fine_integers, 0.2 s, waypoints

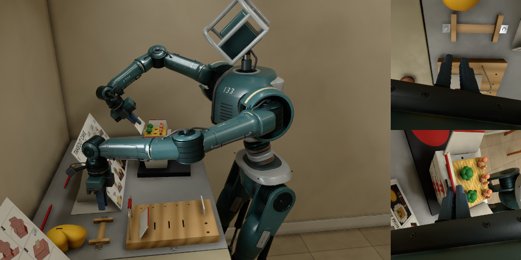R 405 -339 228, -62 -14 -77, -78 23 58, 3. L 600 166 151, 0 -1 -100, -38 -93 1, 14. Base. Camera 591 1243 836, -26 -89 -38, -96 29 -2
40469,-33928,22751,15989,-19236,-4103,292,59991,16576,15110,30727,-6062,-14,1414,0,0,0

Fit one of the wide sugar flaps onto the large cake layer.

40431,-33969,22178,16040,-19210,-4047,592,59956,16598,15107,30725,-6062,-10,1414,-6,-5,2
